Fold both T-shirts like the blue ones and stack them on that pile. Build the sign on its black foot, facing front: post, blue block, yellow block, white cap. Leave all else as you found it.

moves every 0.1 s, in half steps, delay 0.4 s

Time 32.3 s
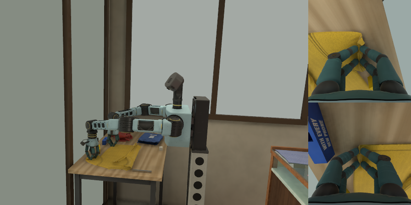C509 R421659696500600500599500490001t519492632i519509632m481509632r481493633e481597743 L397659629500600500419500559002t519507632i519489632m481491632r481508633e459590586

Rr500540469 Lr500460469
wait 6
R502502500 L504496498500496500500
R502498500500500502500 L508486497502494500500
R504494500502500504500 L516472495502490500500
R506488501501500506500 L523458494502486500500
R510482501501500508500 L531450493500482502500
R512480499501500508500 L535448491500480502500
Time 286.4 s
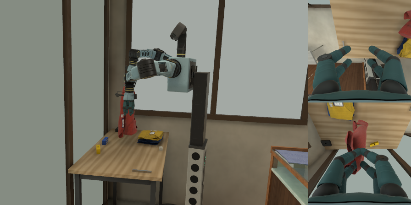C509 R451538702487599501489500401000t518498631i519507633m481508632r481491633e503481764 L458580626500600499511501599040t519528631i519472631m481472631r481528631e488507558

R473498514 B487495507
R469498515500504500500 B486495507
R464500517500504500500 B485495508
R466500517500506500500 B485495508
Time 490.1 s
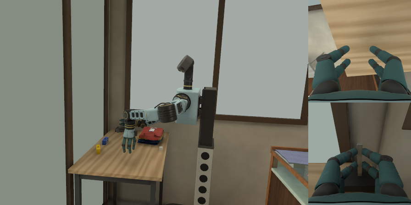C509 R421642805401498511511500599005t519490630i519511630m481511630r481490630e538607776 L461634605499600501524500597045t518530631i519469631m481469631r481531631e514563553

hold
hold
hold
hold
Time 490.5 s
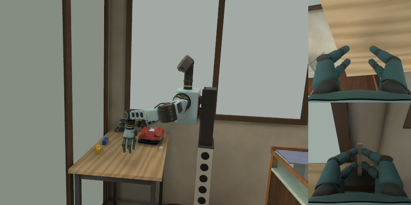C509 R421642805401497511511500599005t520490630i519511630m481511630r481490630e537607776 L461634605499600501524500597045t518530631i519469631m481469631r481531631e514563553

hold
hold
hold
hold
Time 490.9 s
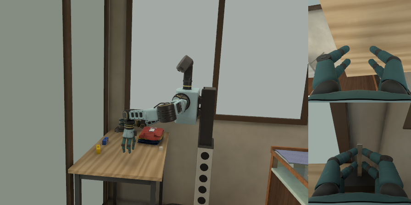C509 R420642806401497511511500599005t519490630i519511630m481511630r481489630e538607776 L460634605500600500524500597045t518530631i519469631m481469631r481531631e514563553

hold
hold
hold
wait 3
R502500502500500500500
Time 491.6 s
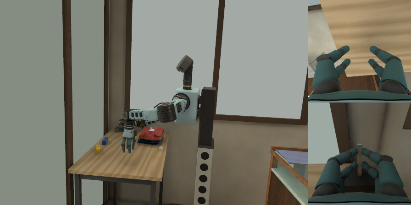C509 R420642806401497511511500599005t519490630i519511630m481511630r481490630e537607776 L460634605500600500524500597045t518530631i519469631m481469631r481531631e514563553

hold
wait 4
R502498500
hold
hold
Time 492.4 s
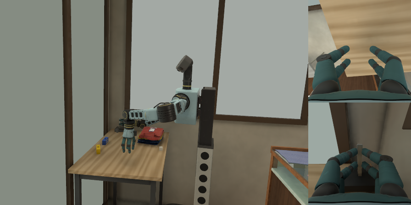C509 R420642806401497511511500599005t519490630i519511630m481511630r481490630e538607776 L460634605500600500524500597045t518530631i519469631m481469631r481531631e514563553

hold
Rt500514493i500477488m500478488r500522488
Rt500503499i500496498m500496498r500504498
Rt500498500i500502500m500502500r500498500
Rt500496500i500503500m500503500r500496500
Rt500492500i500507500m500507500r500492500
Rt499483500i500516500m500516500r500483500
Rt499487501i500513500m500513500r500487500
Rm500509500
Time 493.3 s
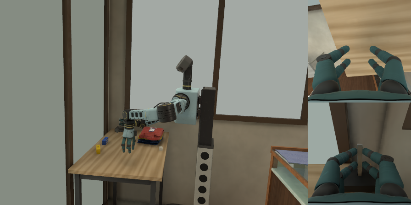C509 R420642806401497511511500599011t519487630i519514631m481514631r481487631e538607776 L460634605500600500524500597045t518530631i519469631m481469631r481531631e514563553

Rr500497500
hold
hold
hold
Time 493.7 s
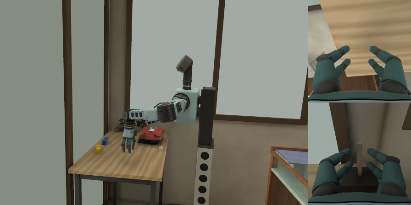C509 R420642806401497511511500599038t518472631i519527631m481527631r481473631e538607776 L460634605500600500524500597045t518530631i519469631m481469631r481531631e514563553

hold
R522502496498500496500t500495500i500505500m500505500r500495500
R543502490499500494500
R550480478497502486500
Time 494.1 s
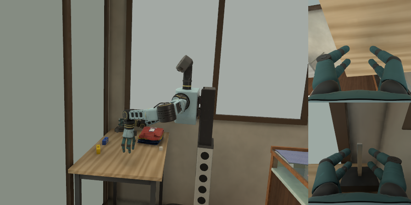C509 R420642806401497511511500599040t518472631i519528631m481528631r481472631e538607776 L460634605500600500524500597045t518530631i519469631m481469631r481531631e514563553

R545452462496500478500
R529424446496500472500
R517410437497498468500
R508412434497496464500
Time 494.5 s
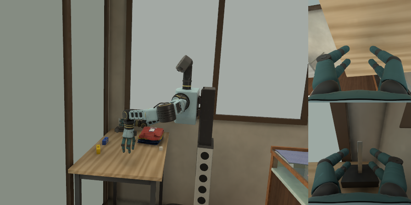C509 R424642805401500512512500599048t518468631i519532631m481532631r481468631e545608779 L460634605500600500524500597045t518530631i519469631m481469631r481531631e514563553

R503424436495498459500e503530464
R501438440496498457500e480518474
R499448442496500457500e465506485
R499460446496500457500e454496494
